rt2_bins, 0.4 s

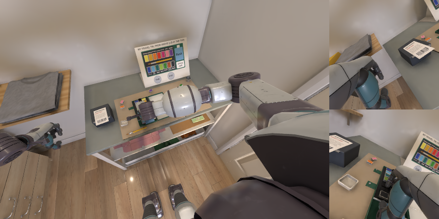R 548 -1 22, 0 10 -100, 100 -1 0, 30, tips 24 23 135, 24 93 137, 9 54 92. L 483 441 112, -1 0 -100, -100 -8 1, 17, tips 24 -32 133, 26 -84 135, 8 -54 93. Camera 101 -22 732, 53 -17 -83, -31 -95 0

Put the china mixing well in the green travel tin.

0 127 142 143 127 126 170 191 128 128 128 128 128 128 128 128 128 128 128 128 128 128 128 218 128 128 128 128 128 128 128 128 128
